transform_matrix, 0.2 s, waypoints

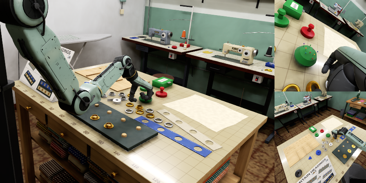R 329 597 37, 0 0 -100, 82 58 0, 27, tips 22 24 129, 22 89 130, 8 53 89, -13 49 79. Base. Camera 540 -622 595, -18 91 -37, 97 22 7
matrix: -0.577 0.817 0.000 0.329 0.817 0.577 0.001 0.597 0.001 0.001 -1.000 0.037; gripper: 0.027; thumb: 0.022 0.024 0.129; index: 0.022 0.089 0.130; middle: 0.008 0.053 0.089; ring: -0.013 0.049 0.079
base: 0.000 0.000 0.000

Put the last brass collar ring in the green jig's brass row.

matrix: -0.569 0.822 0.000 0.327 0.822 0.569 0.000 0.592 0.001 0.000 -1.000 0.010; gripper: 0.028; thumb: 0.022 0.025 0.129; index: 0.022 0.088 0.130
